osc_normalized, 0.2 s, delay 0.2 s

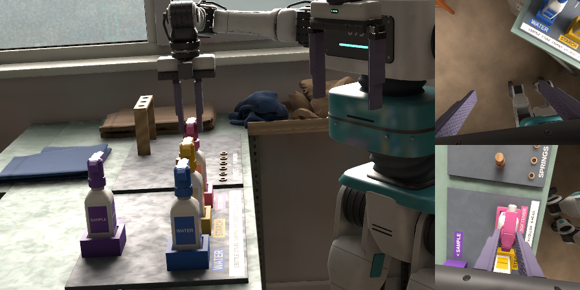R 395 -288 200, 0 0 -100, -80 59 0, 30. L 360 188 333, 0 0 -100, 0 -100 0, 128. Base. Camera 1236 1092 610, -53 -80 -27, -82 57 -6

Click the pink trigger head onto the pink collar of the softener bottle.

[0.000, 0.000, -0.041, 0.000, 0.000, 0.000, 0.69, 0.000, 0.000, 0.000, 0.000, 0.000, 0.000, -1.00, 0.000, 0.000, 0.000]
